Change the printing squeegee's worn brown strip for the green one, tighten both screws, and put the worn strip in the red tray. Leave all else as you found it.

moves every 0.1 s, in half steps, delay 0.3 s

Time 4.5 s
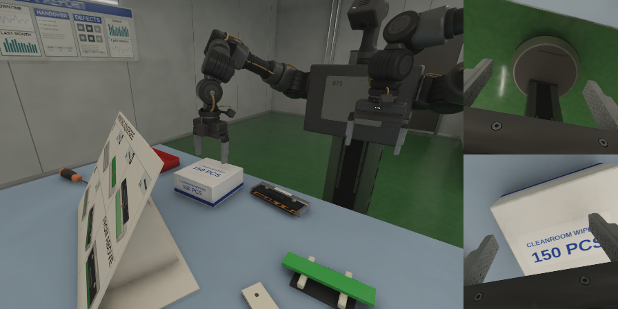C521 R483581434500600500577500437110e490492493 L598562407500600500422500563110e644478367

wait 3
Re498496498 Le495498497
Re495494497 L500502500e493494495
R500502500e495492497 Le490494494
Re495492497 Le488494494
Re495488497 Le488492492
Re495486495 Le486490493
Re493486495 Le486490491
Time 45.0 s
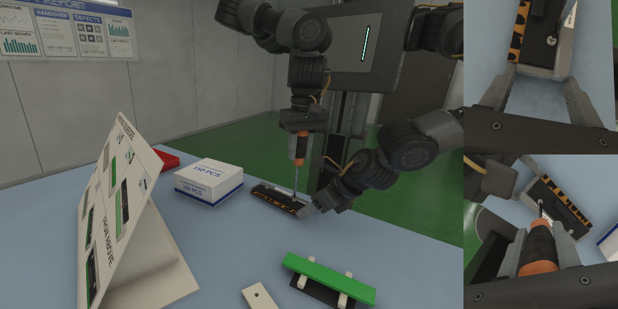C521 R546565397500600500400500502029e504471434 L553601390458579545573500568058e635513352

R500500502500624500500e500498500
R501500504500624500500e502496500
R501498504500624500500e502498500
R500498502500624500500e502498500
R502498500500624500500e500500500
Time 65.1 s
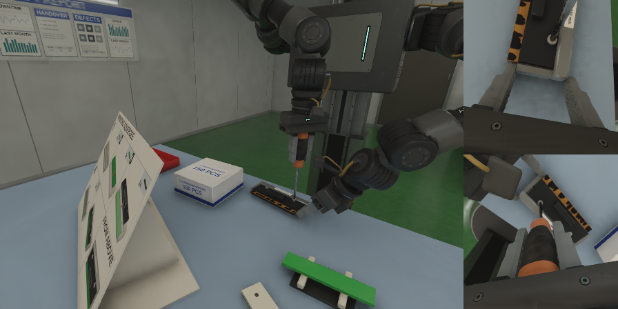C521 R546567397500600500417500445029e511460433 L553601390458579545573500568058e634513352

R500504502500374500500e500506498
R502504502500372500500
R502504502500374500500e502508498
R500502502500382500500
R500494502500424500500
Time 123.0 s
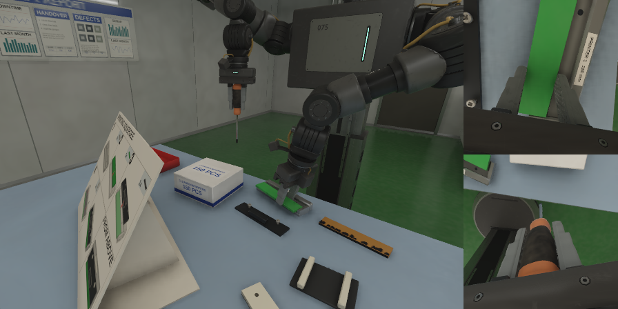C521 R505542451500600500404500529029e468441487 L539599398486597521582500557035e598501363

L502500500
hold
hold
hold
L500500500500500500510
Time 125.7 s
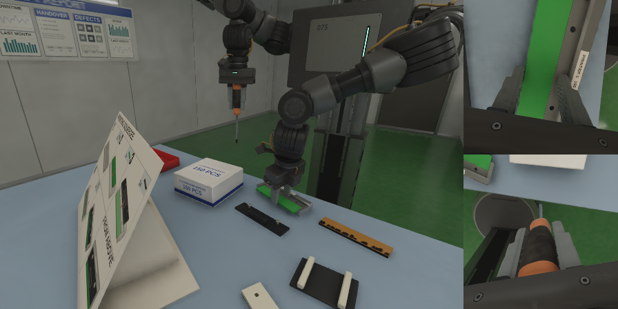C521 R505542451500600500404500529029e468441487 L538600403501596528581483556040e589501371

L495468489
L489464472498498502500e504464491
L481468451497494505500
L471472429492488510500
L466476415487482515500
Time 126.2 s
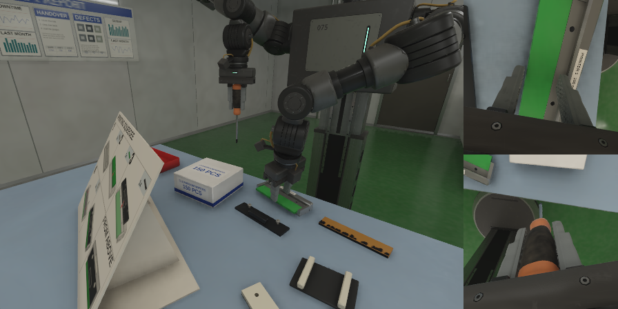C521 R505542451500600500404500529029e468441487 L536594400500596528581484556040e589497370

L466478413487482515500
L469480421489486513500
L478484441494492508500
L485488460497494505500
L492494481
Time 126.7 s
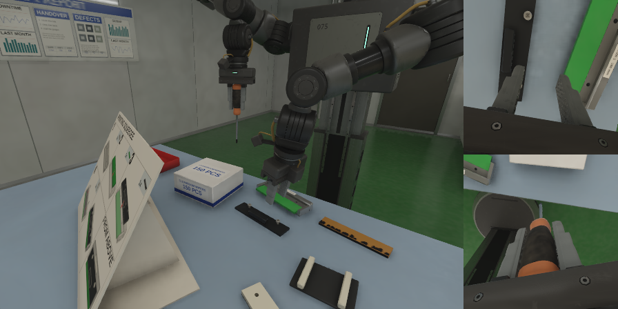C521 R505542451500600500404500529029e468441487 L529589382488597519575496566040e592492366

hold
hold
hold
L491516512498500500490
L479534523
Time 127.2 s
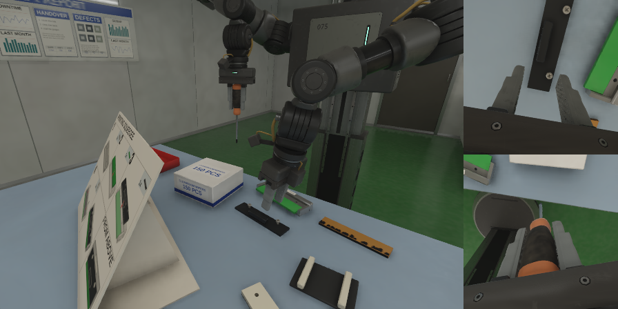C521 R505542451500600500404500529029e468441487 L526586375485597517573500569040e593492366

L470546531500502500500
L472550531
L480542521
L490530510
L497522503
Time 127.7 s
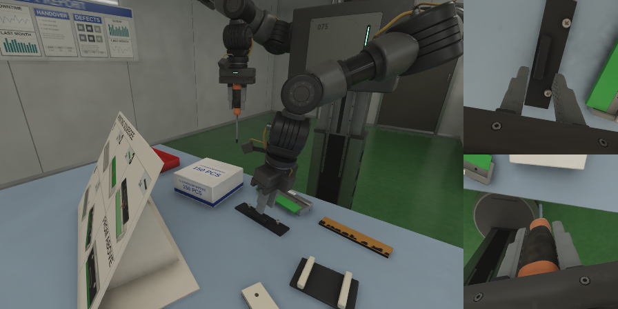C521 R505542451500600500404500529029e468441487 L521595381485597517573500568030e587498373

L500520500
hold
L500506502
L500500500
hold
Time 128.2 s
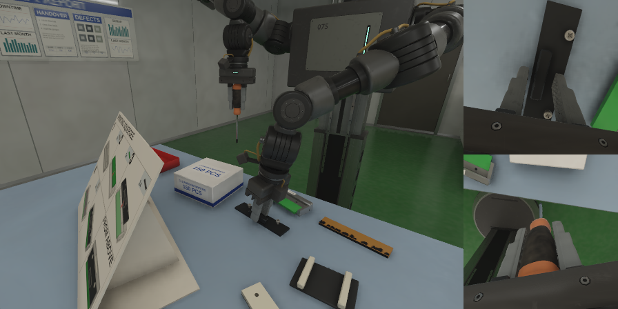C521 R505542451500600500404500529029e468441487 L520601382485597517573500568030e584503376

hold
hold
L500500500500500500470
hold
hold
hold
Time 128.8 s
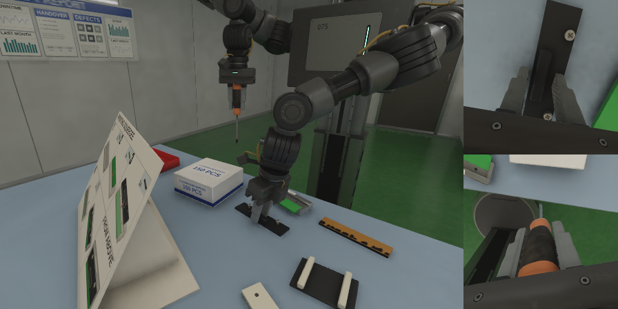C521 R505542451500600500404500529029e468441487 L519601382484597516573500568026e584503376

L500496502
L502484502
L505470505
L514462515500504500500e515466476
L524460525500508500500e518464471
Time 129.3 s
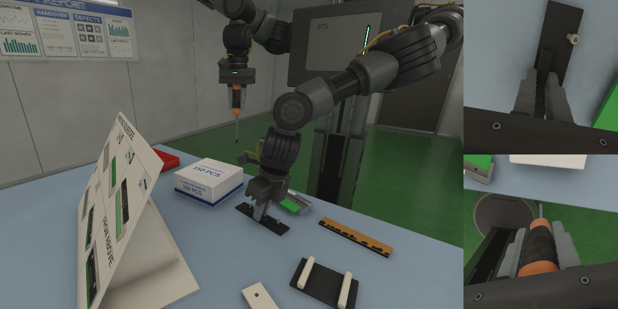C521 R505542451500600500404500529029e468441487 L520600382485597516573500568012e585502376

L535466537500514500500e520468471
L541474544500520500500
L536484539502518500500
L525488527502510500500
L513494513
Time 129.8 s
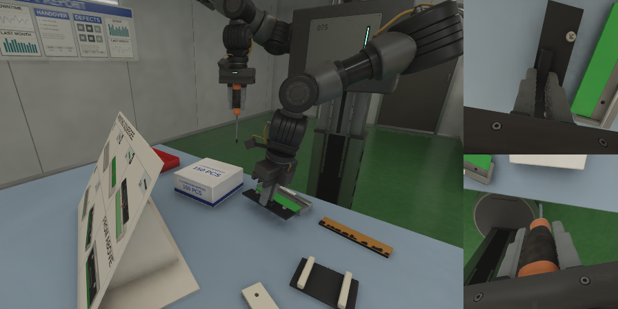C521 R505542451500600500404500529029e468441487 L526592389486598517579501561012e590494369

hold
L500498502
hold
hold
hold
L511500520502500502500
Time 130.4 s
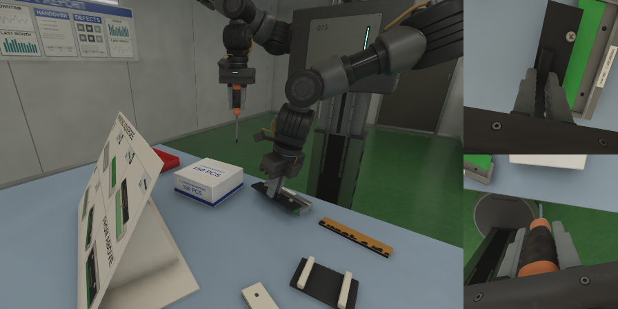C521 R505542451500600500404500529029e468441487 L530590393487597518582500558012e592493367

L522500542
L531500556505500503500
L531502556507502503500
L524510540
L511520520502500502500
L504526507
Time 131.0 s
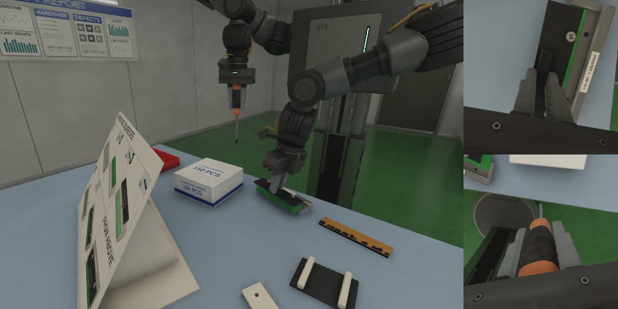C521 R505542451500600500404500529029e468441487 L534590401485597521582500558012e595496365

L502524502
L504514499
L506506499
L504502499497500497500
L502504502493500495500
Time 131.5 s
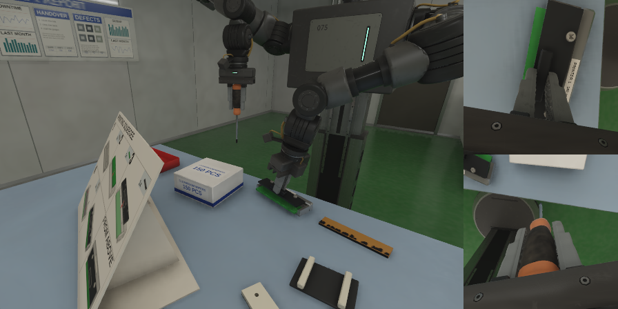C521 R505542451500600500404500529029e468441487 L536596406485596522582500557012e596500365

L500506502
L500506502495502497500
L500504500
hold
hold
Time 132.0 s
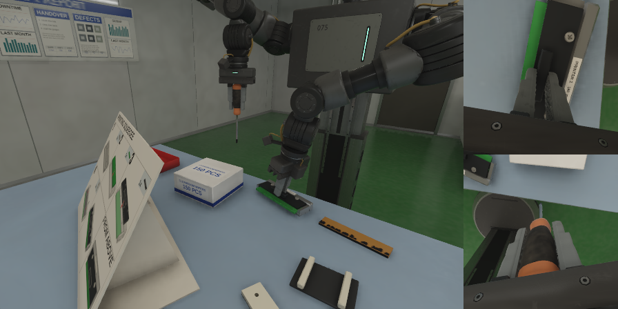C521 R505542451500600500404500529029e468441487 L537597406486597519582500557012e594500366

hold
hold
R512504489500488500500 L500500502500498500520
R525512476500472500500
R536518461500448500500
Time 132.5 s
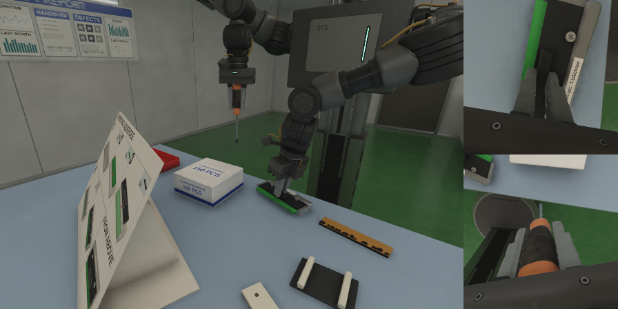C521 R505542451500600500404500529029e468441487 L537597405488598518582500557012e593500367

R541520454500428500500e526512433 L500498498
R539520456500412500500e528512436 L503484495
R537518463500404498500e525512447 L508470492500500502500
R532516470500402498500e523512456 L522468479503500503500
R528514471498400500500e522512460 L537472465507500505500
